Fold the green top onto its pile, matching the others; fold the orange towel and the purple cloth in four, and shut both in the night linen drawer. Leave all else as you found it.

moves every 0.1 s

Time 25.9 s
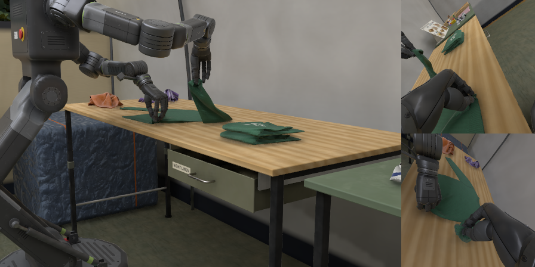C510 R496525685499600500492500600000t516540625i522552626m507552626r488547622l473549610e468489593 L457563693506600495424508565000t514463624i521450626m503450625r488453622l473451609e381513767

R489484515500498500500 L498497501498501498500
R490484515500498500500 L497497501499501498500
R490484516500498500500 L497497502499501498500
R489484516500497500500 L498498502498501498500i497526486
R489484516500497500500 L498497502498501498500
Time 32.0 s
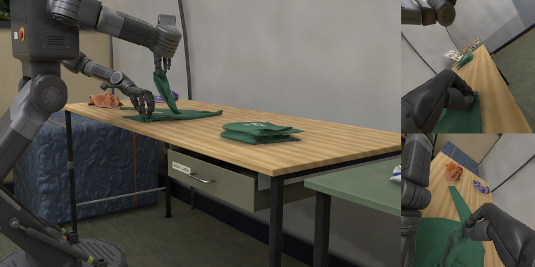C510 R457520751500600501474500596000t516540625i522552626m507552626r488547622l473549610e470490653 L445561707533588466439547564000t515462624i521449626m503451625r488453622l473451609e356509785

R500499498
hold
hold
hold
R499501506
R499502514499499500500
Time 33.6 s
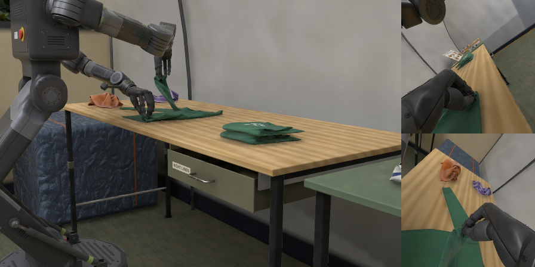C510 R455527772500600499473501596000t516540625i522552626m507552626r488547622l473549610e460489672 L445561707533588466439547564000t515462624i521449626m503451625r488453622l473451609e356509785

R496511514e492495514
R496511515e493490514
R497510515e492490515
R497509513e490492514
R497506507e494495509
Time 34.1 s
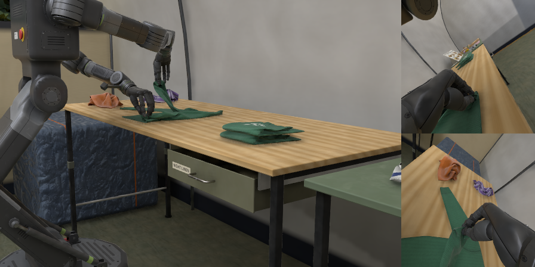C510 R453533780500600499473501596000t516540625i522552626m507552626r488547622l473549610e456485680 L445561708533588466439547564000t515462624i521449626m503451625r488453622l473451609e356509785

R499501502
hold
hold
hold
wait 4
L500498498t507458476i497525487m502511494r500499500
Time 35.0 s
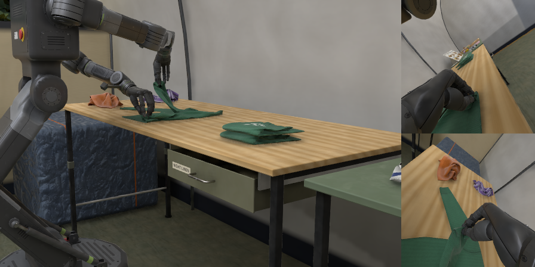C510 R453534780500600500473500596000t516540625i522552626m507552626r488547622l473549610e455485680 L445561707533588466439547564000t515462624i521449626m503451625r488453622l473451609e356509785

L500498498499500500500t504472486i498514493m502502497r499492501l498494501
Lt501497497i499493499m500487500r499479502l498484501
Lt501515500i500481500m498480500r500480500l499477500
Lt502519501i501481500m499482500l501485500
Lt501518501i501484499m500488500r501492498l501493499
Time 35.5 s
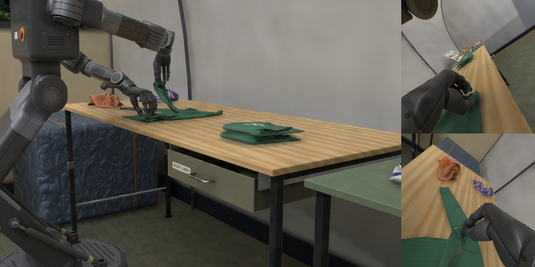C510 R453534780500600499473501596000t516540625i522552626m507552626r488547622l473549610e455485680 L445561707533588465439547564025t515472624i521433626m504432625r487433622l471430610e356509785

Lt500507500i500495499m500496500l501496499
L499498499t499501500i500499500
L497494502501500501500
L494489506
L493487508501500501500i500501500
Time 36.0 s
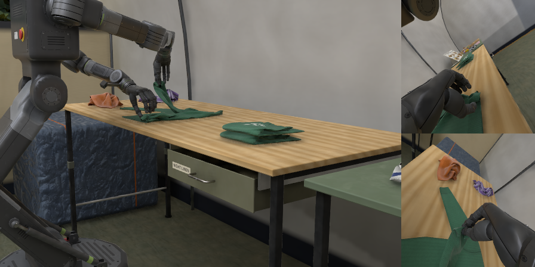C510 R453534780500600499473500596000t516540625i522552626m507552626r488547622l473549610e455485680 L444560708532588466439547564036t515479624i521427625m504428625r488428621l472426609e355507786

L493487508501500501500
L493487508502500501500
L493488507
L496492504501500501500
hold
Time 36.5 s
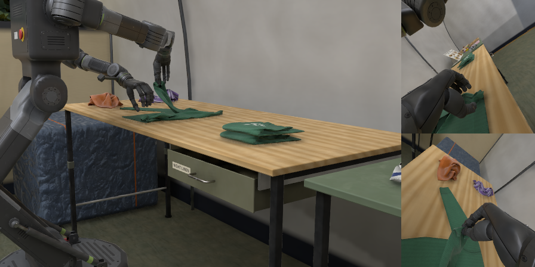C510 R453534780500600499473500596000t516540625i522552626m507552626r488547622l473549610e455485680 L440553713531590468438544565036t515479624i521428625m504428625r488428621l472426609e351503790

hold
L499499498
hold
hold
hold
L490493507502499502500t500505500i500495500m500495500r500495500l500494500
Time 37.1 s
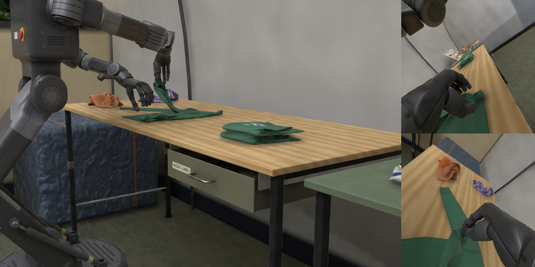C510 R453534780500600499473500596000t516540625i522552626m507552626r488547622l473549610e455485680 L440553713530590468438544565036t515479624i521428625m504428625r488428621l472426609e351503790

L481486515504498504500t500510500i500490500m500490500r500490500l500490500
L476481520505497505500
L476482520506497505500
L476482520506498505500m500499500
L476482519505498505500
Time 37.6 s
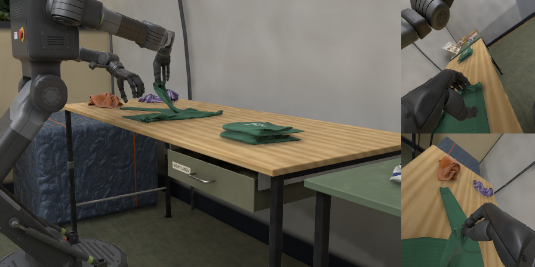C510 R453534780500600499473500596000t516540625i522552626m507552626r488547622l473549610e455485680 L427545724523595478432532566055t515488624i521418625m504418625r488418621l472416609e340494795

L477482519505498505500
L477483520505497506500
L478484524504497505500
L481484529503497504500
L482485532503497504500
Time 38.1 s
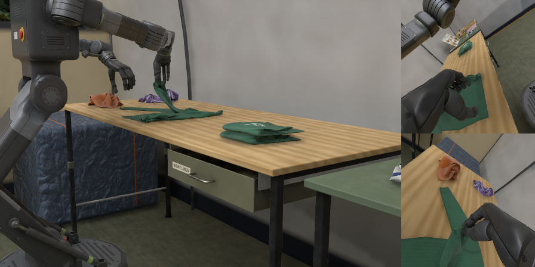C510 R453534780500600499473500596000t516540625i522552626m507552626r488547622l473549610e455485680 L416537738516598486426522564055t515488624i521418625m504418625r488418621l472416609e326484798

L483485532503497504500
L483485531503496504500
L483485531504496504500
L482486532504496505500
L483485532503496505500
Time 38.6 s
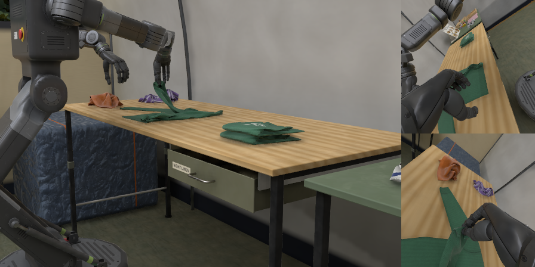C510 R453534780500600499473500596000t516540625i522552626m507552626r488547622l473549610e455485680 L406530755510599492420512559055t515488624i521418625m504418625r488418621l472416609e312474797

L483485532503496504500
L483485532503497504500
L483486531503497504500
L483486531503496504500
L482485532503496504500
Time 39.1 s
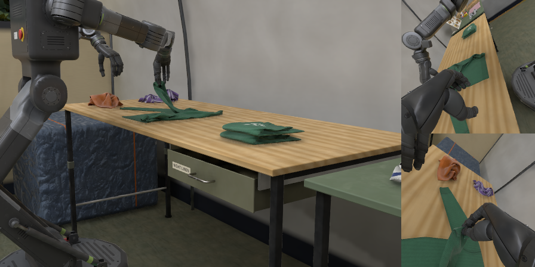C510 R453534780500600499473500596000t516540625i522552626m507552626r488547622l473549610e455485680 L397523773503600498416504554055t515489624i521418625m504418625r488418621l472416609e301468793

L484486530503496504500
L490491518
L496496505
hold
hold
hold
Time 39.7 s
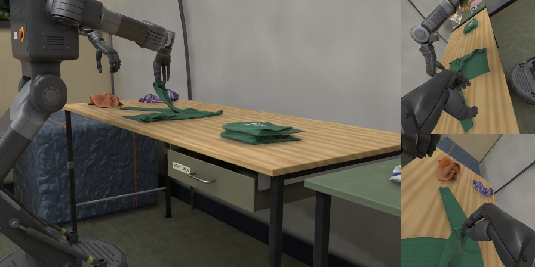C510 R453534780500600499473501596000t516540625i522552626m507552626r488547622l473549610e455485680 L393520779500600500415501552055t515489624i521418625m504418625r488418621l472416609e297466791

hold
hold
L501499498
hold
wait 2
R500496490500502500500
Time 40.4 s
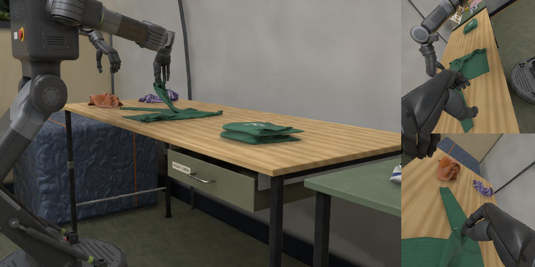C510 R453534780500600499473500596000t516540625i522552626m507552626r488547622l473549610e455485680 L394520779500600500415501552055t515489624i521418625m504418625r488418621l472416609e298466791

R501493482500505500500e517497481
R502492477500506500500e520496475
R501492477501506500500
R501493478501506501500 L500499498
R501493478500506501500
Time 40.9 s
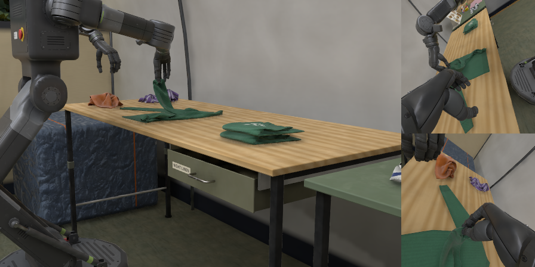C510 R454531770500600500483499598000t516540625i522552626m507552626r488547622l473549610e465484668 L394520779500600500415501552055t515489624i521418625m504418625r488418621l472416609e298466791

R501493478500506500500
R500493478500506500500
R499498478500507500500
R498503478500509500500
R498506479500509500500
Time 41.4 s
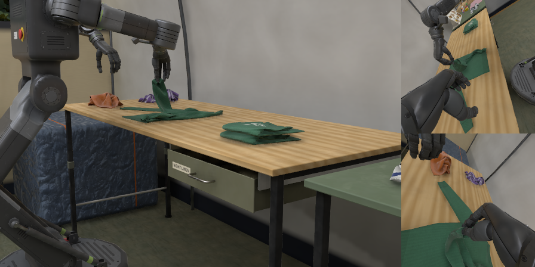C510 R454530758500600501497499600000t516540625i522552626m507552626r488547622l473549610e470485658 L394520779500600500415501552055t515489624i521418625m504418625r488418621l472416609e298466791

R497506479499509500500
R497507479499510500500
R497507479500510500500e505503484
R498507478500510500500
R498506478500509500500
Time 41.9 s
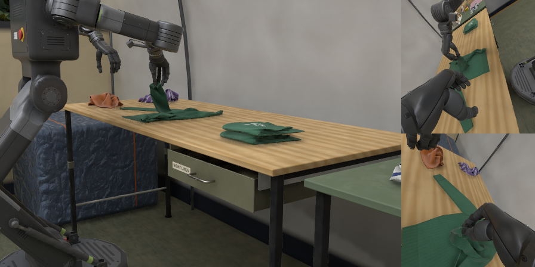C510 R453534748500600500515500599000t516540625i522552626m507552626r488547622l473549610e473487648 L394520779500600500415501552055t515489624i521418625m504418625r488418621l472416609e298466791

R497506479500509500500
R497507479500510500500
R497509481500510500500
R497512483499509501500
R497514484499508501500
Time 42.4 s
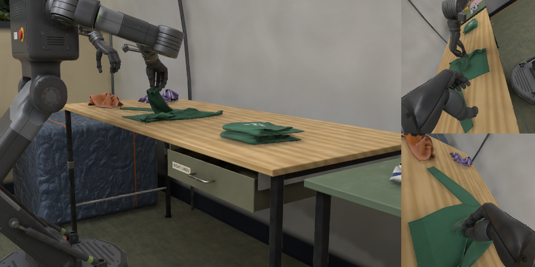C510 R451539738499600500531500595000t516540625i522552626m507552626r488547622l473549610e473491641 L394520779501600500415501552055t515489624i521418625m504418625r488418621l472416609e298466791

R497514484500508500500
R497514484500509499500
R497514484500509500500
R497513484500509500500
R497513484500508500500
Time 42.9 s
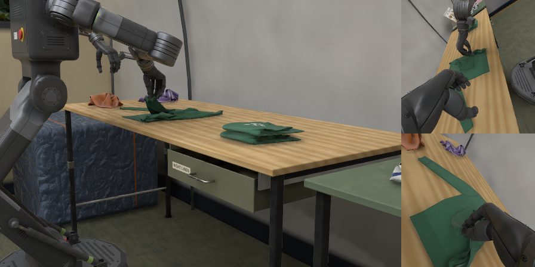C510 R450546730500600500545500589000t516540625i522552626m507552626r488547622l473549610e472497636 L394520779501600500415501552055t515489624i521418625m504418625r488418621l472416609e298466791

R497514484500508500500
R497514485500508500500e496508493
R496515486500508500500
R496514488500508500500 L500499499
R496516489499508500500
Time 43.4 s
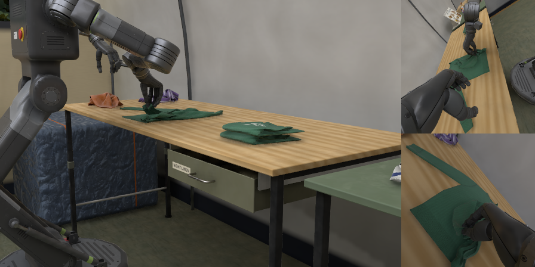C510 R448553724500600500556500583000t516540625i522552626m507552626r488547622l473549610e470503632 L394520779501600500415501552055t515489624i521418625m504418625r488418621l472416609e298466791

R496515490500507500500
R495516489500507500500
R496515489500507500500
R498509493
hold
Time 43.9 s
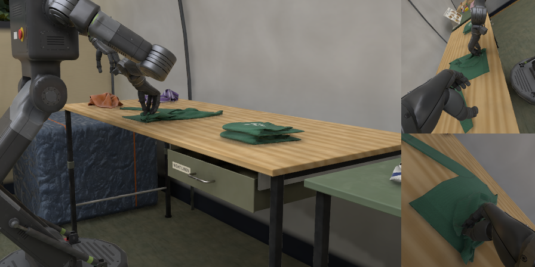C510 R446561719500600500566500576000t516540625i522552626m507552626r488547622l473549610e466508629 L394520779501600500415501552055t515489624i521418625m504418625r488418621l472416609e298466791

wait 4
R501500500500501500500
hold
hold
R500499499
hold
Rt506546473i496472486
R499502498t504532483i497483492m498494495r499506501l498506501
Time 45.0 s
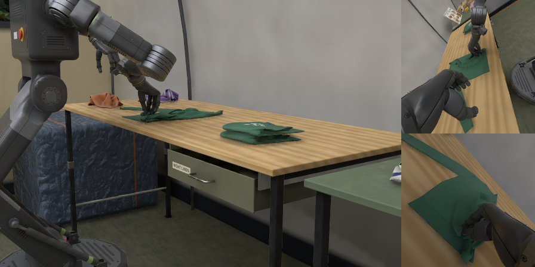C510 R446561720500600500566500575000t516540625i522552626m507552626r488547622l473549610e466508630 L394520779501600500415501552055t515489624i521418625m504418625r488418621l472416609e298466791

R498504498t501503496i499504499m498509499r499516501l497518501
R498503498t499482499i499519500m498520500r499524500l499524500
Rt500476500i495518499m498517500r500518500l501519499
Rt500477501i498519499m499514500r501509499
Rt500491500i499508499m499506500r501505499l501504499
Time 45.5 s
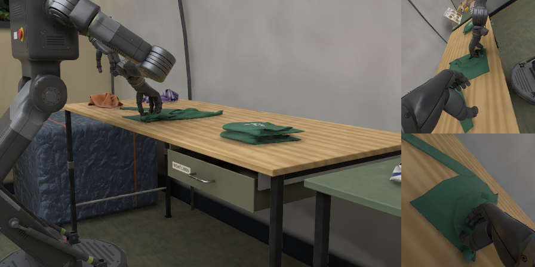C510 R446562719500600500566500575032t515523624i522569625m504571625r487571623l471574610e466509630 L394520779501600500415501552055t515489624i521418625m504418625r488418621l472416609e298466791

Rm500502500
Rt500501500
Rr500501500
R500498499
R500492499500499500500
R500485499500498500500e506491501
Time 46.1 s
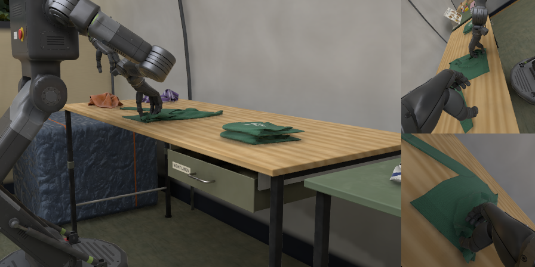C510 R445561719500600500566500575041t515519624i521575625m504575625r487575622l472577609e466509630 L394520779501600500415501552055t515489624i521418625m504418625r488418621l472416609e298466791

R500482499500497500500
R500481499500497500500
R499481499500497500500
R500482499
R500489499500499500500
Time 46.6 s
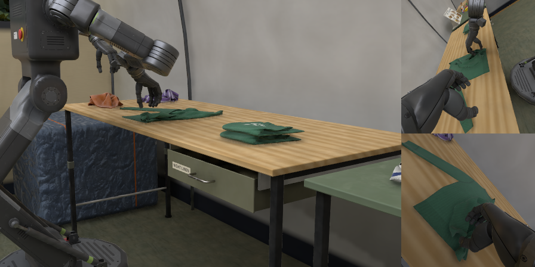C510 R445552719500600500562500578041t515519624i521575625m504575625r487575622l472577609e469504630 L394520779501600500415501552055t515489624i521418625m504418625r488418621l472416609e298466791

hold
R501499499
hold
hold
R496499503501495500500t500498500i500502500m500502500r500503500l501503500 L503505508500499500500t500497500i500501500r500502500l500502500
R492498508501490500500 L506510516501498500500t501490500i500505500m500502500
